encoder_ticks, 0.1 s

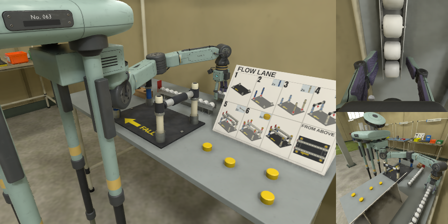R joints -26 95 86 61 -92 -95 56, 878 -55 38, 0 0 -100, -100 3 0, 60. Torso joints 600. Base. Camera -176 -671 485, 65 63 -42, 69 -72 -2
1757,3123,3030,2738,1001,963,2688,60,600,0,0,2048

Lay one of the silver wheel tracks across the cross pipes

1793,3120,3025,2726,1008,960,2665,60,600,0,0,2048
